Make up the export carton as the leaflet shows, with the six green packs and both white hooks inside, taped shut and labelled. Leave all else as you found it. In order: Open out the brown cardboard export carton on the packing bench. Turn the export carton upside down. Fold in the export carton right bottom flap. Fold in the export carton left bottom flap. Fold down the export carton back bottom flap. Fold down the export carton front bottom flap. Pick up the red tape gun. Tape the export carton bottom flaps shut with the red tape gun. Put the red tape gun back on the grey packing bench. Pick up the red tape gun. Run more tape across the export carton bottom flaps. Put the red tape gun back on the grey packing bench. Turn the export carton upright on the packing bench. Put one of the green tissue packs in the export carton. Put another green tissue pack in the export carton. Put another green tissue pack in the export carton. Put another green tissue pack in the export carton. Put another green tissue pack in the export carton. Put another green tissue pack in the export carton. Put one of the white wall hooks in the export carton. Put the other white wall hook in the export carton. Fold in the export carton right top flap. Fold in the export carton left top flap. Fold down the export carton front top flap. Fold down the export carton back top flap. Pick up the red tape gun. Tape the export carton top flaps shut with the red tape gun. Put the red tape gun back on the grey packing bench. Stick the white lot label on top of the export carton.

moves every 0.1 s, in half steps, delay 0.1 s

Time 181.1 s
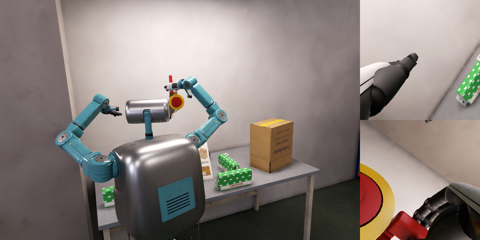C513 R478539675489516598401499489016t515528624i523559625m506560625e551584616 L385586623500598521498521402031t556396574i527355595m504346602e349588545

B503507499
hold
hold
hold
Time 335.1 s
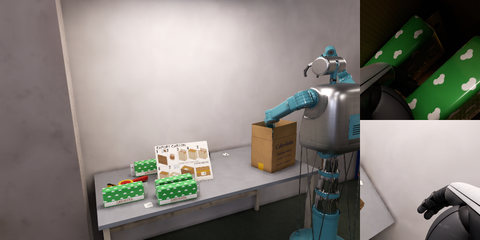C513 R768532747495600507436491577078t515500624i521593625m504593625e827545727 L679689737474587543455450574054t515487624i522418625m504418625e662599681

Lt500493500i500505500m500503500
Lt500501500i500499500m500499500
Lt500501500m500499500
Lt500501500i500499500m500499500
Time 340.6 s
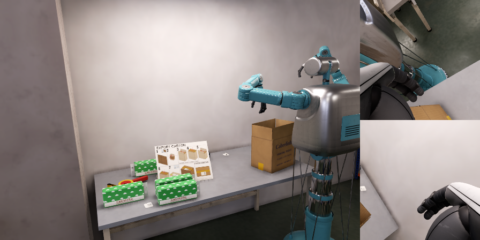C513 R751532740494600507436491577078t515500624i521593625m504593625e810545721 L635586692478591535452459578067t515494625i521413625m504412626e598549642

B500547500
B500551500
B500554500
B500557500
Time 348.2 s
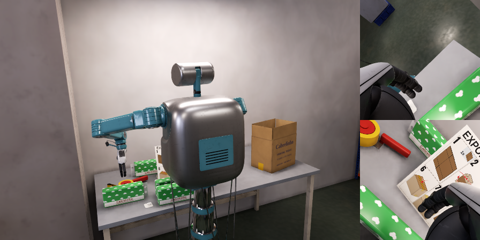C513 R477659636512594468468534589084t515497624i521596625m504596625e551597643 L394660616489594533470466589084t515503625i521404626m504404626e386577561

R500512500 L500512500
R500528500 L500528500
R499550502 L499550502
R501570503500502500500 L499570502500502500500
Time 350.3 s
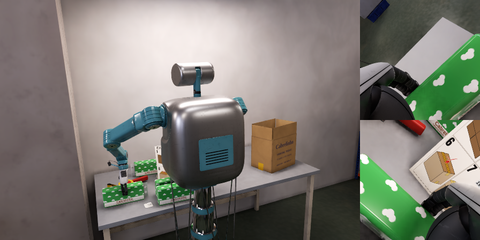C513 R476693637511594467470535589064t515507624i521586625m504586625e546611631 L393693616489594533471466589066t515494625i521414626m504413626e396595570

Rt500509500i500495500m500498500 Lt500497500i500502500m500501499
Rt501520498i500487499m500496498 Lt500486499i500507499m500503498
Rt502528495i500480497m500491497 Lt501474497i500514498m500507498
Rt501527496m500490498 Lt501472496i500517498m500509499
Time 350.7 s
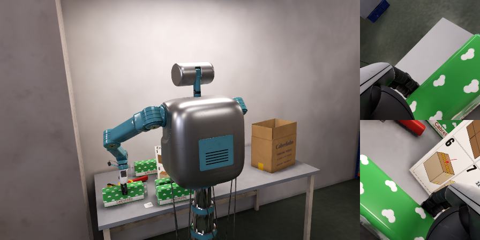C513 R476693637511594468470534589058t515511624i521584625m504584626e546610632 L393693616490594532471466589059t516491625i521417626m504417625e396595570

Rt501528495i499478497m500487498 Lt501471495i499521497m501513498
Li499522497m501514498
hold
hold
R500492500 L499492502
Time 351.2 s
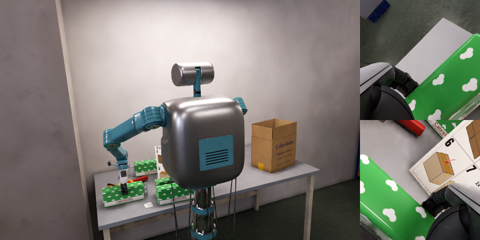C513 R476693637511594468470534589056t515512624i521583625m504584625e546610632 L393693616490594532471466590056t515488624i521417625m504417625e396595570

R500482500 L500482500
R502460501 L500460500
R500438500e513472527 L500438500
R499416502e512462533 L500418500
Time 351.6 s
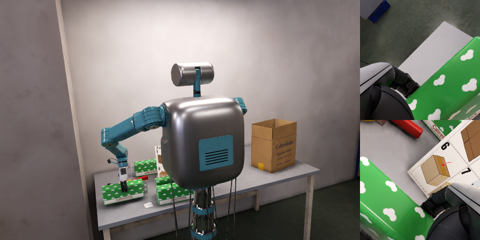C513 R477687637511594467470534589054t515512624i521581625m504582625e548609633 L393687616489594533471466589054t515488624i521419626m505419626e394592569

R499404502500500500500e514460534 L501404498
R501396503e512458533 L500396500
R504394502e510456530 L500396500
R505392503e506454528 L502402501
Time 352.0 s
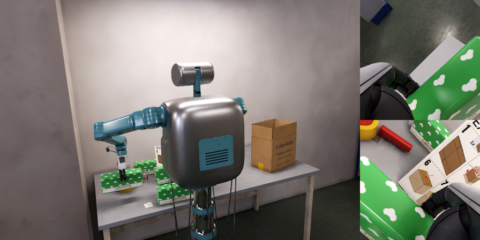C513 R477667637511594468470534589054t515512624i521581625m504582625e551601640 L393667616489594533471465589054t515488624i521420626m505419626e388581563

R510392503e511454528 L504406500
R513392504e512452526 L506412501
R516394508e513450524 L506414501
R518394509e512450521 L506416501t503472495i500519497m499511498
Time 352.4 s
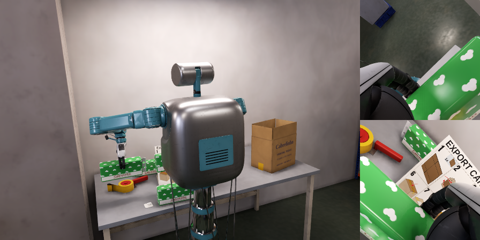C513 R479644638511594468470534589054t515512624i521581625m504582625e553591646 L394647616490594533471466589054t515488624i521420626m505419626e385573559

R519394507e511450519 L507418499
R519394507e509442518 L506418501
R519394507e510418521 L506418501
R521394508e517402520 L508418502
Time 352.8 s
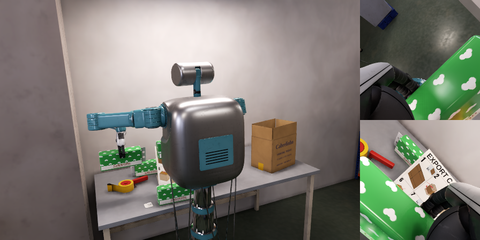C513 R483621639511594468470534589054t515512624i521581625m504582625e556580651 L396629616490594533471466589054t516488624i521419626m504419626e383566556

R522398509e524396514 L508420502
R535410515e538410508 L511428501
R550424521 L518438500
R569442528 L526450502
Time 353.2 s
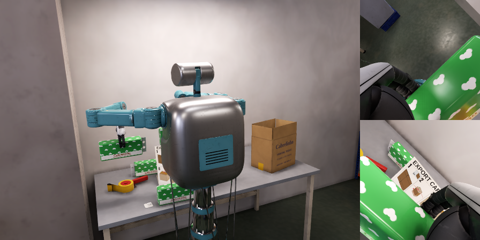C513 R490601642511594468470534589054t515512624i521581625m504582625e561560654 L398613616490594533471466589054t516488624i521419626m504419626e383561556

R584458533 L530462504
R593466538e599468489 L532468503e503496508
R596468537e603466482 L532468503e504486515
R597468535e597484477 L531470500e504480515
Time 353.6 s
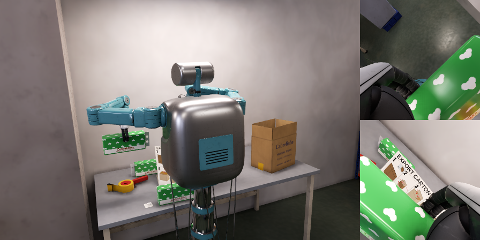C513 R508592650511594468470534589054t515512624i521581625m504582625e579553653 L404604617490594533471466589054t516488624i521419626m504419626e384558559

R596468537e589498473 L530468502e506476514
R595468539t503528495e585498469 L532468503e508472515
R595468539e581498464 L532470503e508474515
R594468536 L533470501e510472516
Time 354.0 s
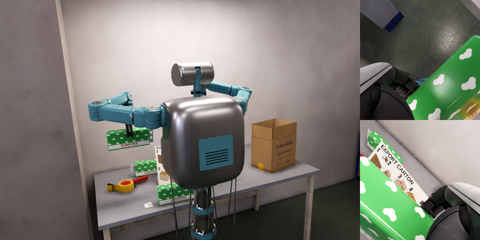C513 R528585658511594468470534589054t515512624i521581625m504582625e599552648 L411598617490594533471466589054t516488624i521419626m504419626e385553562

R594468536 L531468500e511468514
R596470537 L532468503t501472495
R596470537 L532470503500500500500
R590470534 L530470502
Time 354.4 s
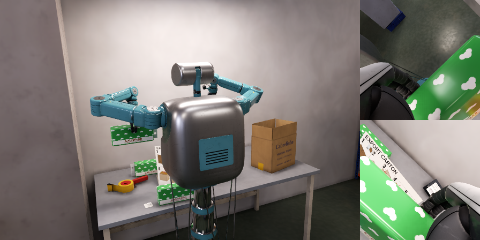C513 R549579666511594468470534589054t516512624i521581625m504582625e614552639 L418591618490594533471466589054t516488624i521419626m504419626e387548564

R582472532 L526472502e513476515
R562478524 L520480501e510474507
R539486515 L513486500e507480504
R519494507 Le504490502
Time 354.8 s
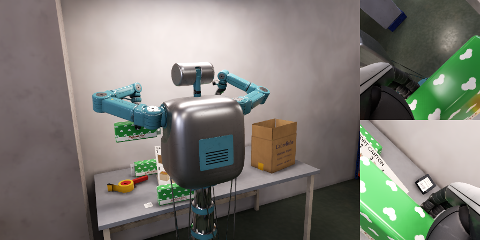C513 R565574672511594467470534589054t516512624i521581625m504582625e622553633 L423587618489594532471466589054t516488624i521420626m504419626e389543567

hold
hold
R498498499
hold
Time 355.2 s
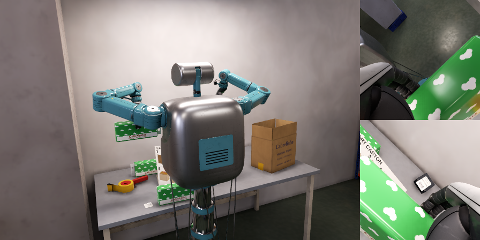C513 R566574673511594468470534589054t516512624i521581625m504582625e623553632 L423586618490594532471466589054t516488624i521420626m504419626e390542567

hold
B500498499
B501491498
B501482496
B502472493
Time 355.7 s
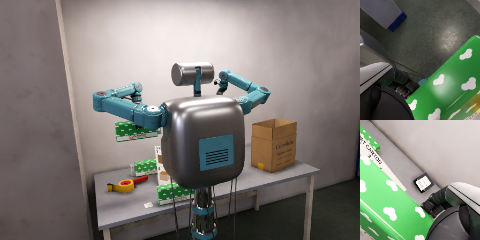C513 R567573673511594468470534589054t516512624i521581625m504582625e625553632 L424586619490594533471466589054t516488624i521420626m504419626e391542568

L508496502 B503463491
Rt501528495m501490498 B503455489
B503449487
B504443486
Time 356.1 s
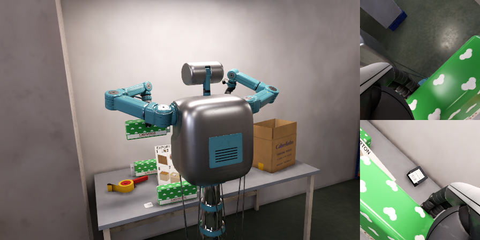C513 R585573678510594467473534590054t516512624i521581625m504582625e641553636 L441586628491594533473466590054t516488624i521420626m504419626e406542578

B504438485
L504498502t500472495m501510498 B504435484
B504434484
B505434484
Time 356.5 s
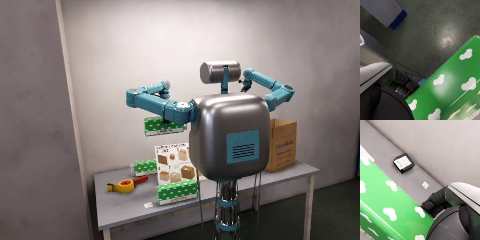C513 R616574685509594467477534591054t515512624i521581625m504582625e670553640 L470586642492594533478466591054t515488624i521420626m504419626e432542594

B505435484
B504437484
B503440485
B503445487
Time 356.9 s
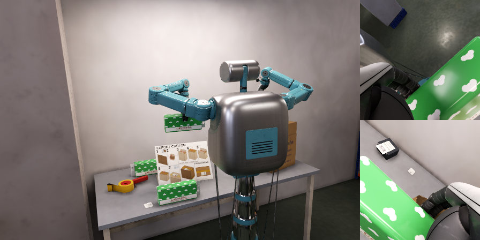C513 R650574691507594467482534592054t515512624i521581625m504582625e701553644 L502586656494594533482466592054t514488624i521420626m504419626e462542609

B503452488
Lt503472495 B503459490
B503467492
B502476494
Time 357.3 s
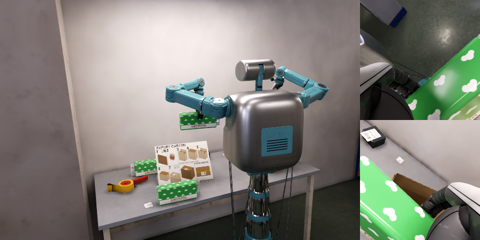C513 R676574695505594466485534593054t515512624i521581625m504582625e725553645 L527586664495594534486466593054t514488624i521420626m504419626e484542620

B501485496
B501494498
B501495499
B503488497
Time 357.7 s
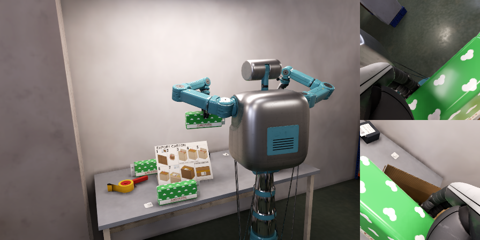C513 R685574696505594466486534593054t515512624i521581625m504582625e733553646 L535586667495594534487466593054t515488624i521420626m504419626e492542623

B506478495
B508468492
B510459490
B512452489
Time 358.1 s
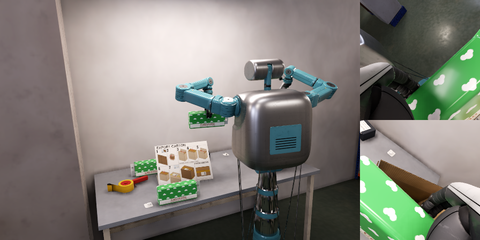C513 R694573698505594466488534593054t515512624i521581625m504582625e742553647 L544586672496594534488466593054t515488624i521420626m504419626e501542629

B513447487
B514443486
B515439485
B515436484
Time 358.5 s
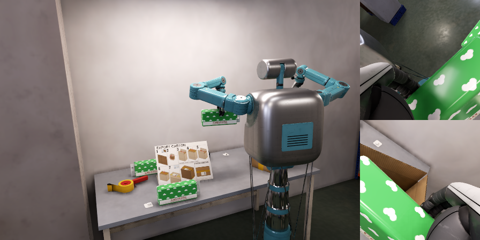C513 R720573704503594466491534594054t515512624i521581625m504582625e767553652 L569586684497594534492466594054t515488624i521420626m504419626e525542642

B515435484
B516436484
B516437485
B515440486
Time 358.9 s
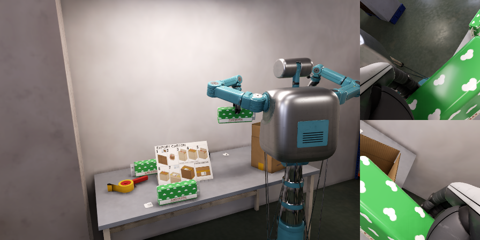C513 R754574710502594466496534594054t515512624i521581625m504582625e797553655 L602586697499594534497466594054t515488624i521420626m504419626e555542658

B513445486
B512450487
Lt503472494m500511497 B511456489
B509464491
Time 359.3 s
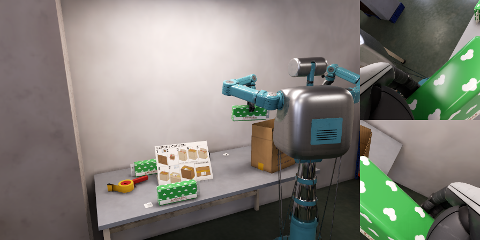C513 R784574714500594466500534594054t515512624i521581625m504582625e824553657 L631586708500594534501466594054t515488624i521420626m504419626e582542671

B507472493
B505481496
B502490498
hold
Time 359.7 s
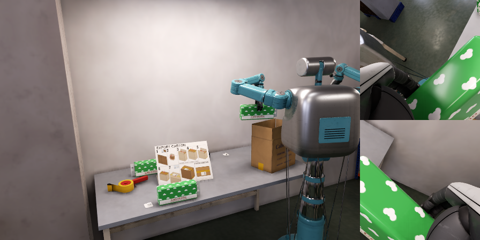C513 R799574716499594466502534594054t515512624i521581625m504582625e838553658 L647586713501594534503466594054t516488624i521419626m504419625e597542677

hold
hold
hold
hold
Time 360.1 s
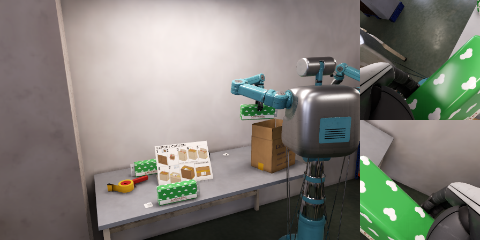C513 R799573715499594466502534594054t515512624i521581625m504582625e839553658 L646586713501594534503466594054t516488624i521419626m504419625e597542677

hold
hold
hold
hold
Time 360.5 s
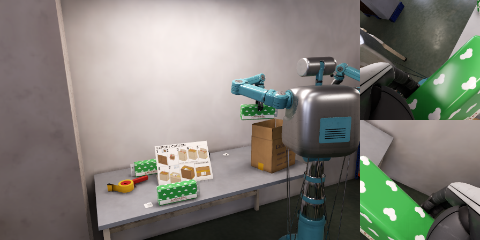C513 R799574715499594466502534594054t515512624i521581625m504582625e839553658 L647586713501594534503466594054t516488624i521419626m504419625e597542677

hold
L512500503500496500500
L525500509498488500500
L547502516498480500500
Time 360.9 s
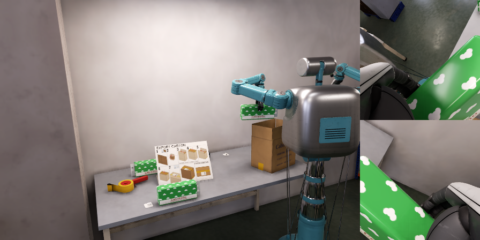C513 R799574715499594466502534594054t515512624i521581625m504582625e839553658 L648586713501594534502466594054t516488624i521419626m504419625e598542677

L566504522498474500500
L577506527496468500500
L581506528496466498500e558494539
L583506530498464498500e562490535
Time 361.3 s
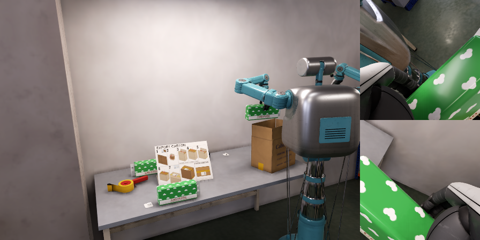C513 R799574715499594466502534594054t515512624i521581625m504582625e839553658 L660587718495595531484469594054t516488624i521419626m504419625e608541685

L581506530498464498500e565492534
L579506527496468498500e563498530
L572506524496470498500e558500525
L552504518498478500500
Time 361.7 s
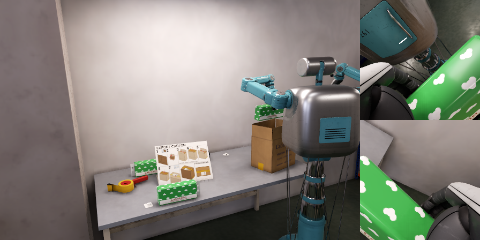C513 R799574715499594466502534594054t515512624i521581625m504582625e839553658 L677589724488596526460472587054t516488624i521419626m504419625e621540693

L533500512500486500500
L515500506
L504498500502498498500t501472495
L500498500
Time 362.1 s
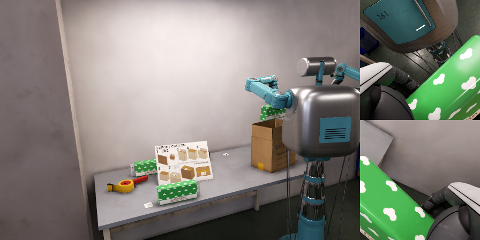C513 R799574715499594466502534594054t515512624i521581625m504582625e839552658 L686590727485596523450473582054t516488624i521419626m504419625e629540696

hold
L500500500
L498514500
L498532500
